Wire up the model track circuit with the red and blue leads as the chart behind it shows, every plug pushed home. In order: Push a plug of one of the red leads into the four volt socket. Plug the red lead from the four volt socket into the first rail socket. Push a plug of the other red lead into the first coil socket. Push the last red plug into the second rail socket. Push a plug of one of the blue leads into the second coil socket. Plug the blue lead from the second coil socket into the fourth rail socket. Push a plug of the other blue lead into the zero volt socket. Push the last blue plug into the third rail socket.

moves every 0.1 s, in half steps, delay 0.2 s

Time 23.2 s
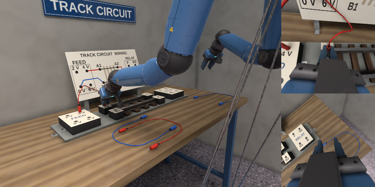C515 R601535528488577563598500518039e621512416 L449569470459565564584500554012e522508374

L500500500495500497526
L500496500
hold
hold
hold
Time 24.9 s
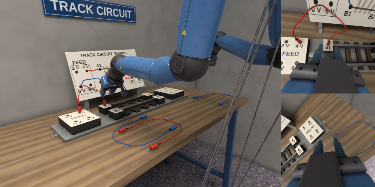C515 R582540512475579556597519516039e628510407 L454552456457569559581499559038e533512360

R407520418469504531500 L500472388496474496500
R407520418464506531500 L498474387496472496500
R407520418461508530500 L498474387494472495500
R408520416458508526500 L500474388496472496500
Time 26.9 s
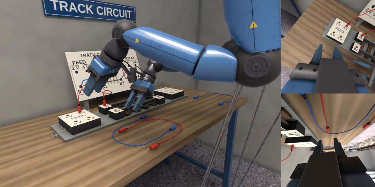C515 R483566424451575456570504429039e587506432 L455536396443576530546500589038e557511343

R499514502
hold
R500502500
R500500500498500499500
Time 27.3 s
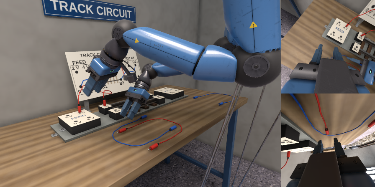C515 R480571422452574454569500428039e584505432 L455535396443576530546500589038e557511343

hold
hold
R494516495
R488532487502500501500
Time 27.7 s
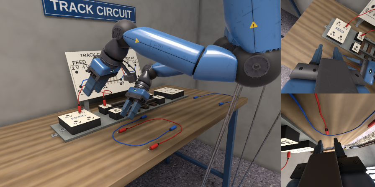C515 R480571422452574453569499428039e584505433 L455536396443576530546500589038e557511343

R483542485
R483546485
R487536489
R495524493
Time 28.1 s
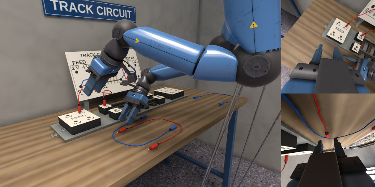C515 R478577420452574454569500428039e579502433 L455535396443576530546500589038e557511343

R499512497
hold
hold
R500500500500500500462
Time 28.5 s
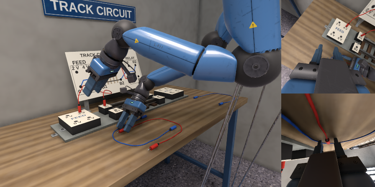C515 R476583418452574454569500428039e573499433 L455536396443576530546500589038e557511343

R500500500
hold
hold
hold
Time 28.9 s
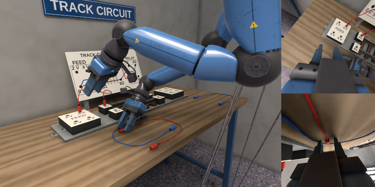C515 R476583418452574454569500428039e573499433 L455536396443576530546500589038e557511343

hold
hold
hold
hold
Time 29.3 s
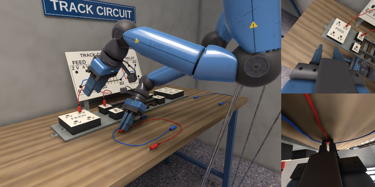C515 R476583418452574454569500428012e573499433 L455536396443576530546500589038e557511343

hold
R500478500502500501500
R500454500505498503500
R504432500512494508500
R505414503519492512500
R517406520527490513500
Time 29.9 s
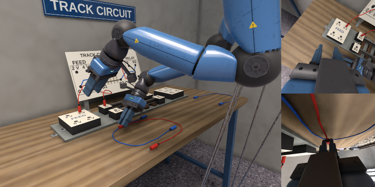C515 R476574418450575457571506430012e580503431 L455536396443576530546500589038e557511343

R530406544534486517500
R547430571540482518500
R560462590546480516500 L500500500
R566486600551480514500
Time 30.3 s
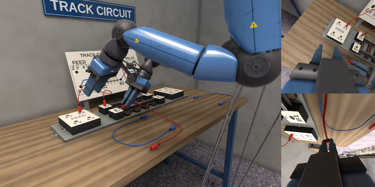C515 R483555428445578471575531442012e594509429 L455536396443576530547499589038e557511343

R568500601555480512500
R569506604557478506500
R568506606559478503500
R568506606561478499500
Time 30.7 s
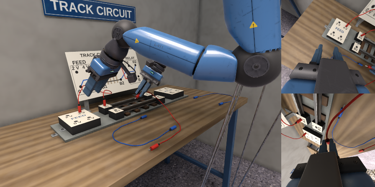C515 R498553450441580494578556473012e609512428 L455536396443576530547500589038e557511343

R570506606563478495500
R570506606561480490500
R569506608559482485500
R571504609556482481500
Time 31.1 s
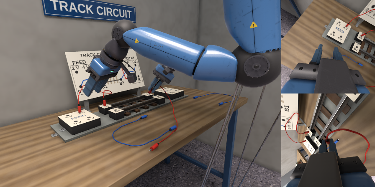C515 R513554473442579521581557512012e619513425 L455536396443576530547499589038e557511343

R571504609554484478500
R569504608550486476500
R569504608546486476500
R569506608539490475500
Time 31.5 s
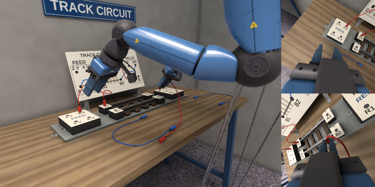C515 R529554497449574545585533542012e622512422 L455536396443576530546500589038e557511343

R569508608535492475500
R558514594526494479500
R544524578519496485500
R526530555512498490500
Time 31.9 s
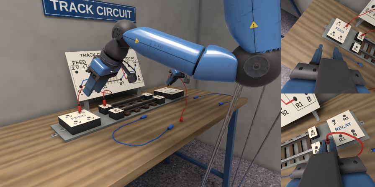C515 R543556519458568560585506553012e620513424 L455536396443576530546500589038e557511343

R512532535
R503526517
R499518506
R498510504
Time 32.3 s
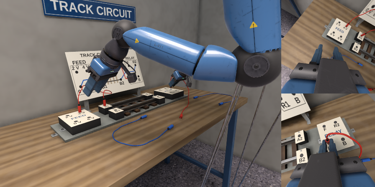C515 R546562528460567563584500554012e617512428 L455536396443576530546500589038e557511343

R499504502
hold
hold
R500500500
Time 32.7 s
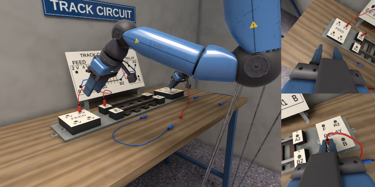C515 R546564529460567563584500554012e617512428 L455536396443576530546500589038e557511343

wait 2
R501502498
R501506498
R501510498
R500510500
R499508502
